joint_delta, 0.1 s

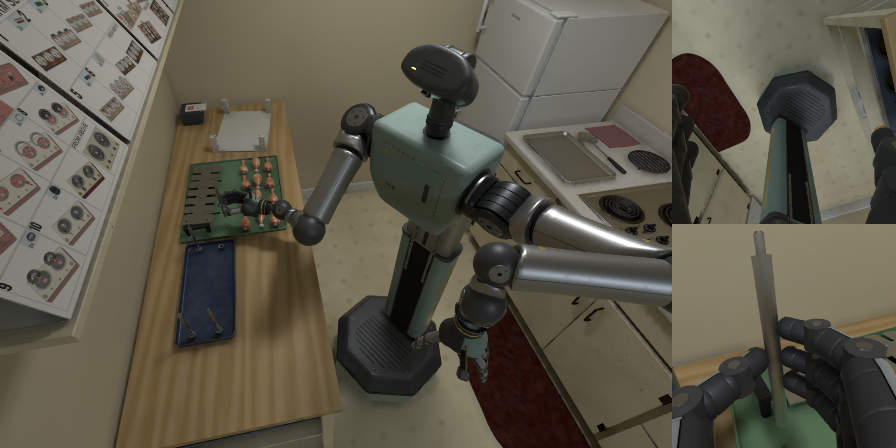R joints 57 -15 138 103 -72 -22 46, 417 -615 156, 61 -79 0, -79 -61 1, 7, tips 0 -20 144, 23 4 145, 0 5 145, -23 5 145. L joints 156 67 -140 137 -84 24 -90, 355 340 331, 0 1 -100, 48 -88 -1, 126, tips 0 76 145, 23 -74 147, 0 -74 147, -23 -74 147. Torso joints 868. Base. Camera 760 396 1106, -46 -50 -74, -74 67 1

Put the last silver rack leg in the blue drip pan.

R497505499498500498505493t500507498i500496498m500497498r500497498 L503497505510502505513500 B524542500
